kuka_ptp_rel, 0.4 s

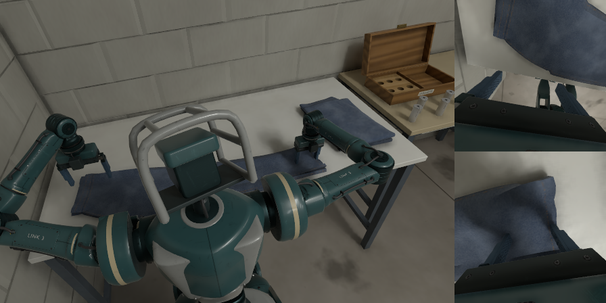R joints 84 84 -87 98 -91 87 14, 402 -480 818, 1 0 -100, 0 -100 0, 80. L joints 119 71 -88 112 113 -115 46, 351 336 1020, -4 0 -100, 0 -100 0, 110. Torso joints 269. Base. Camera -371 0 1673, 73 -13 -67, -24 -97 -7

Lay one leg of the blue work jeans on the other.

R: PTP_REL {A1 -0.24, A2 -0.10, A3 -0.01, A4 1.22, A5 -0.28, A6 -0.28, A7 1.42}
R: GRIP(64.8)
